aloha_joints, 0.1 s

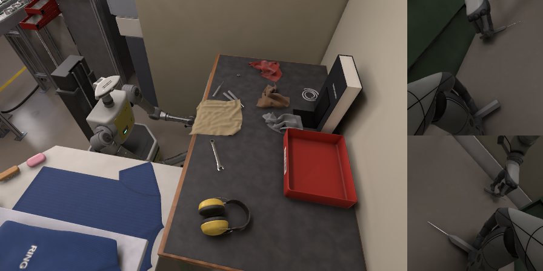R joints 38 3 -49 54 61 -50 -66, 595 75 16, 14 1 -99, -10 100 -1, 0, tips 18 40 122, 19 63 123, 7 48 72, -11 45 64. L joints 9 20 -1 79 48 -60 -58, 566 362 16, 8 7 -99, -67 75 0, 0, tips 18 -40 123, 19 -62 124, 7 -48 72, -11 -45 64. Torso joints 158. Base. Camera 911 -971 1820, -14 61 -78, 98 21 -1
[0.150, 0.356, -0.020, 1.380, 0.833, -1.048, -1.019, 0.00, 0.018, -0.040, 0.123, 0.019, -0.062, 0.124, 0.007, -0.048, 0.072, -0.011, -0.045, 0.064, 0.663, 0.049, -0.854, 0.946, 1.059, -0.877, -1.146, 0.00, 0.018, 0.040, 0.122, 0.019, 0.063, 0.123, 0.007, 0.048, 0.072, -0.011, 0.045, 0.064, 0.158, 0.000, 0.000, 0.000]

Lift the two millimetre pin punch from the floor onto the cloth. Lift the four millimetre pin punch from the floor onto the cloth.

[0.146, 0.361, -0.019, 1.408, 0.829, -1.065, -1.001, 0.00, 0.019, -0.048, 0.120, 0.020, -0.055, 0.120, 0.007, -0.048, 0.070, -0.011, -0.046, 0.061, 0.657, 0.062, -0.853, 0.986, 1.045, -0.894, -1.119, 0.00, 0.018, 0.047, 0.120, 0.020, 0.058, 0.121, 0.007, 0.048, 0.069, -0.011, 0.046, 0.062, 0.158, 0.000, 0.000, 0.000]
